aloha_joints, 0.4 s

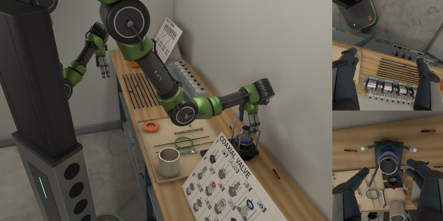R joints 33 22 76 40 -90 96, 578 -452 1028, 6 -3 -100, -60 -80 -1, 83, tips 0 -51 145, 12 50 147, -12 49 147. L joints 7 -6 131 -34 -99 -135, 414 319 1137, 0 0 -100, 42 91 0, 126, tips 0 75 145, 12 -74 147, -12 -74 147. Torso joints 831. Base. Camera -461 -785 1780, 66 51 -55, 61 -79 1
[0.117, -0.100, 2.279, -0.586, -1.729, -2.354, 1.00, 0.000, 0.075, 0.145, 0.012, -0.074, 0.147, -0.012, -0.074, 0.147, 0.568, 0.388, 1.325, 0.705, -1.575, 1.683, 0.66, 0.000, -0.051, 0.145, 0.012, 0.050, 0.147, -0.012, 0.049, 0.147, 0.831, 0.000, 0.000, 0.000]

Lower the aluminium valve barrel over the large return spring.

[0.117, -0.099, 2.278, -0.586, -1.729, -2.353, 1.00, 0.000, 0.075, 0.145, 0.012, -0.074, 0.147, -0.012, -0.074, 0.147, 0.581, 0.181, 1.737, 0.716, -1.777, 1.220, 0.84, 0.000, -0.062, 0.145, 0.012, 0.060, 0.146, -0.012, 0.061, 0.147, 0.831, 0.000, 0.000, 0.000]
